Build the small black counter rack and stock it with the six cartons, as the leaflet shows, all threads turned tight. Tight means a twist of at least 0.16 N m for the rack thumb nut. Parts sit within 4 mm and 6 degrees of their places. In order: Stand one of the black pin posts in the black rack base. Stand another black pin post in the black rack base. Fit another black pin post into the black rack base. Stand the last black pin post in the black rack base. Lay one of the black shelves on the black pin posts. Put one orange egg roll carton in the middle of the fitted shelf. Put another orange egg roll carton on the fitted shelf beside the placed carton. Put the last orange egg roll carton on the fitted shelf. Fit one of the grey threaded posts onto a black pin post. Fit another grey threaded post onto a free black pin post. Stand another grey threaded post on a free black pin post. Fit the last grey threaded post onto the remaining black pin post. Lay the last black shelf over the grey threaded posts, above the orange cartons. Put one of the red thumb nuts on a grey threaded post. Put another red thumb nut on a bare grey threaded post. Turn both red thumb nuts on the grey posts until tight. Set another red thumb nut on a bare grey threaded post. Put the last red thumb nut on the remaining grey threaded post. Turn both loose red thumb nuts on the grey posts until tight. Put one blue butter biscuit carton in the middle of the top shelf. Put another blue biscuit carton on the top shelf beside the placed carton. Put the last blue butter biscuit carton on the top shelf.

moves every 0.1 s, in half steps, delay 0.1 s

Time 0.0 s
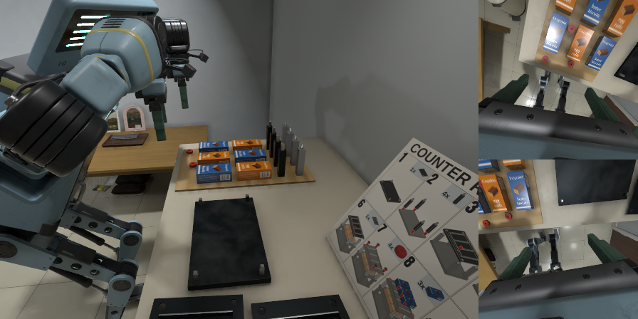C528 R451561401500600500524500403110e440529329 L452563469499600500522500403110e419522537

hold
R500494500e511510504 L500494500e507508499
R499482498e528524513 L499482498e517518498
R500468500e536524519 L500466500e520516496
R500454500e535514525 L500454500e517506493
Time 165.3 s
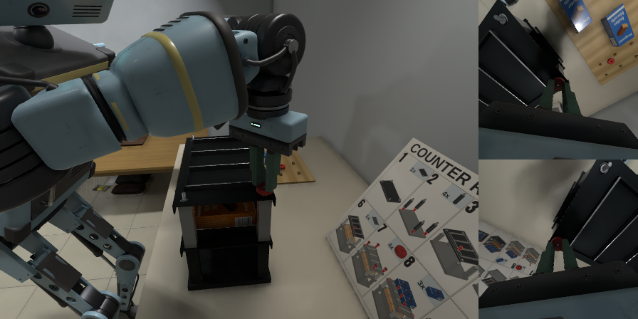C528 R510562340499600500425500566017e444524305 L504562400500600500573500568017e463522462

R503504497500486500500 L503502500500486500500
R503498497500466500500 L503496500500464500500
R502496499500436500500 L500496500500434500500
R500496500500410500500 L500498500500410500500
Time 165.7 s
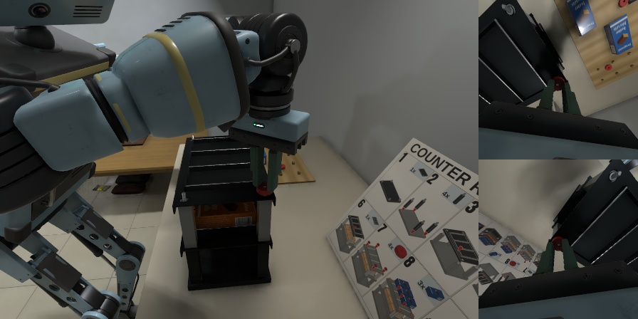C528 R510562340499600500410499543017e444524305 L504561400500600500551500586017e463522462

R500498500499398498500e500496500 L500500500500398500500e497494500
R500500500499394498500 L500500500500394500500
R500500500500396500500 L500500500500396500500
R500502500500396500500 L500502500500396500500
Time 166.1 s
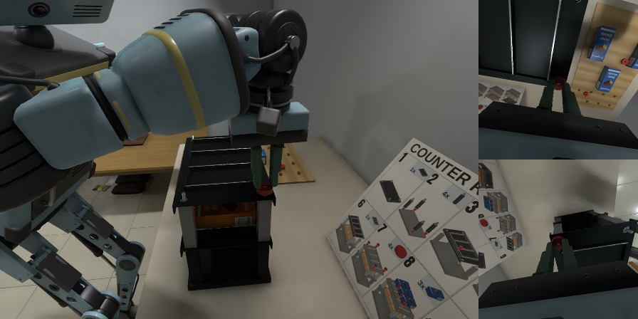C528 R510562340499600500410499457017e444525305 L504561400500600501466499594017e462522462

R500502500500396500500e499498498 L500502500500396500500e498494501
R500502500500394500500 L500502500500396500500
R500500500500396500500 L498500501500396500500
R500500500500396500500 L499500498500394500500
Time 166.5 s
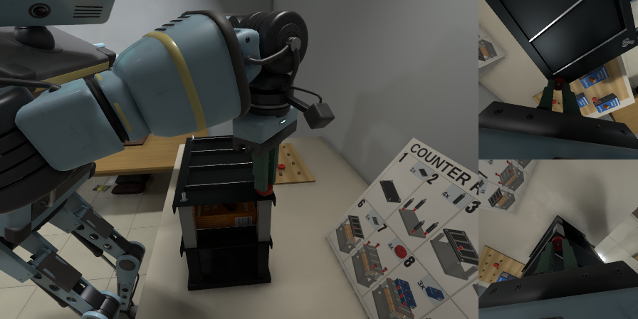C528 R510562340499600500459499409017e444525305 L504561400499600500413499550017e462521462

R500502500500394500500e499498498 L500500500500394500500e497492500
R500502500500396497500 L500500500500396500500
R500500500500396497500 L500500500500396500500
R500502500500396500500 L500502500500396500500
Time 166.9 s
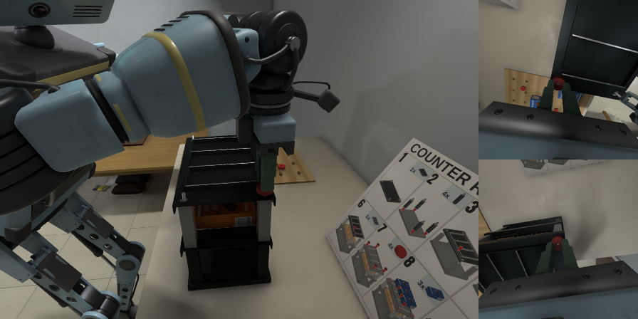C528 R510562340500600500537500407017e444525305 L504561400499600501404499472017e462520462

R500500500498396501500e500496503 L500500500500394500500e498492501
R500500500499396498500 L501500502500394500500
R500500500500394497500 L500500500500396500500
R500502500500394500500 L500502500500396500500e498494501
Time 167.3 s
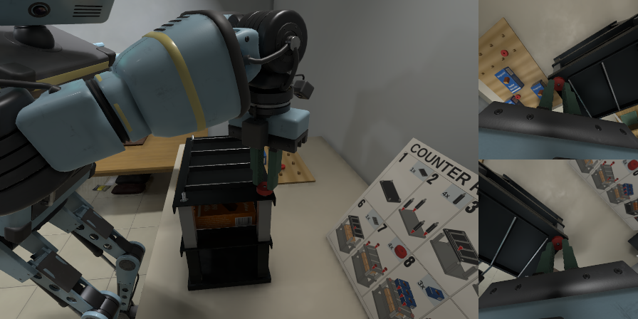C528 R510562340500600500593500462017e444525305 L504561400499600500454500411017e462520462

R502500499500396500500e503496503 L500502500500396500500
R500500500500396500500 L500500500500396500500
R500500500499396498500 L500498500500394500500
R500502500499394498500 L500500500500394500500
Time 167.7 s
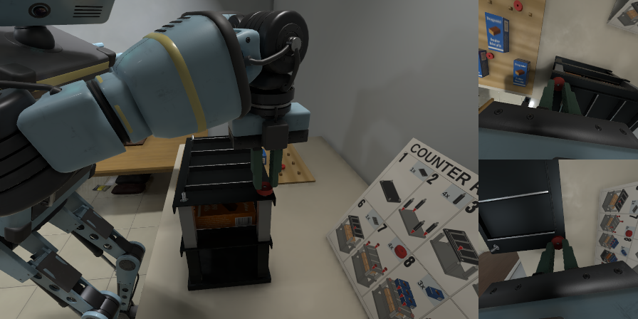C528 R510562340499600500592501540017e444525305 L504561400499600500531501405017e462518462

R500500500500394500500e500498500 L500502500500396500500e497494500
R500500500500396500500 L500500500500396500500
R500500500502396499500 L500498500502396499500
R500500503502396499500e500496500 L500500500502396499500e496492501
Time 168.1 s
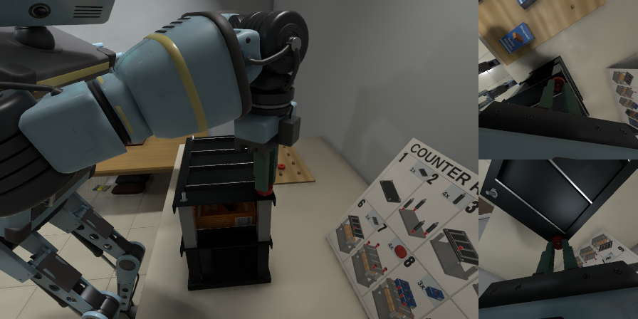C528 R510562340499600500535500594017e445526305 L504561400499600501590501456017e462517462

R500500500499396498500 L500502500500394500500
R500502500499402498500 L500502500499402498500
R500510500500438500500 L500508500500440500500
R500512500500488500500 L500512500500488500500
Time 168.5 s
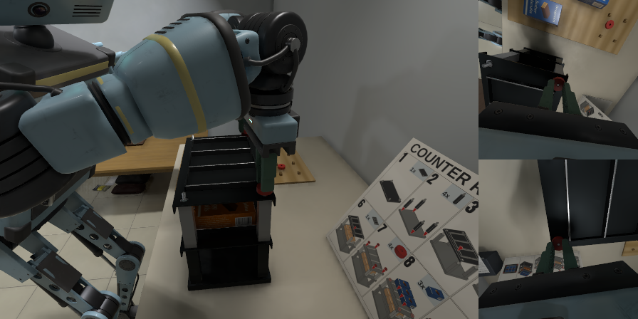C528 R510562340499600500470500595017e444526305 L504562400499600500598501521017e461517463

R502510499500544500500 L500510500500542500500e501502502
R502510499501588502500 L502510499500586500500e501506502
R502510499501606502500e499500498 L502510499501606502500e506508500
R502510499501610502500e499500498 L502510499501610502500e506510500
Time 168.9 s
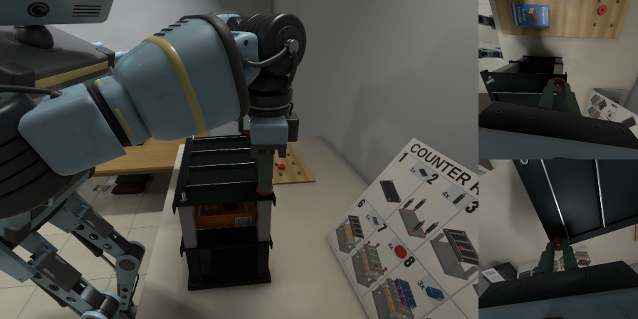C528 R510562340500600500522500598017e444526305 L504562400500600500595500469017e461517463

R502510499501610502500e499502498 L502510499501610502500e506510500
R502510499500610503500e499504498 L500510500501610502500e500510503
R502510499500610503500e500504500 L500510500501612502500e501508502
R502510499501610502500e502504499 L501510502501612502500
